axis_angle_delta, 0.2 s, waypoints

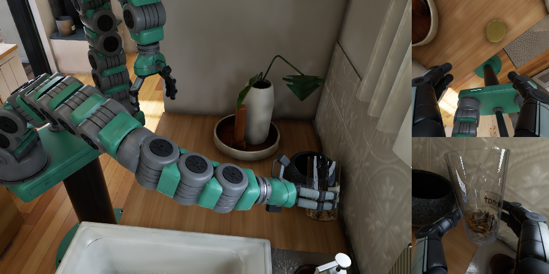R 949 69 1057, 65 70 -28, 73 -48 49, 62, tips 0 -39 145, 12 40 146, -12 40 146. L 440 64 1129, 1 -1 -100, -21 -98 1, 100, tips 0 59 145, 12 -58 147, -12 -58 147. Camera 1010 -478 1600, -45 64 -62, 81 58 1

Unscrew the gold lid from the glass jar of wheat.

right position: 0.0 2.3 -0.1; rotation: -0.80 -0.60 0.00 9.5; gripper: 4.7; thumb: 0.0 3.6 -1.1; index: 0.0 -3.0 -0.8; middle: 0.0 -3.1 -0.8
left position: -3.4 3.2 2.9; rotation: 0.53 0.84 -0.04 0.8; gripper: 10.1; thumb: 0.0 0.0 0.0; index: 0.0 0.0 0.0; middle: 0.0 0.0 0.0
